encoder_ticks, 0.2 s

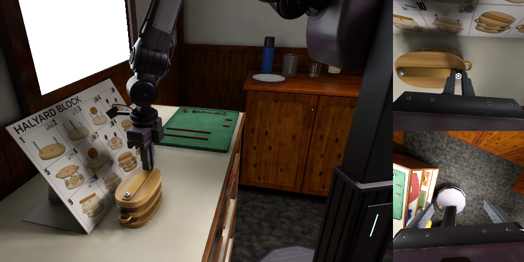R joints 137 34 -123 108 -75 34 157, 457 -165 1242, 0 0 -100, 0 -100 0, 110. L joints 19 120 -114 100 2 19 141, -12 624 961, 0 0 -100, 88 -47 0, 12. Torso joints 880. Base. Camera -689 613 1371, 89 -16 -42, -18 -98 0
3605,2439,650,3273,1190,2441,3830,110,2268,3416,753,3185,2070,2259,3649,12,880,0,0,2048

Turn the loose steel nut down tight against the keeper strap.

3605,2439,650,3273,1190,2441,3830,110,2205,3401,776,3182,2115,2259,3418,0,881,0,0,2048
